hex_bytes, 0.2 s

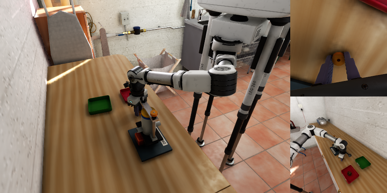R -47 620 700, 1 100 0, 54 0 84, 24. Base. Camera 1561, -1 60 80, 100 2 0

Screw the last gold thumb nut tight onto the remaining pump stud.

800800800800800800FFF800800800
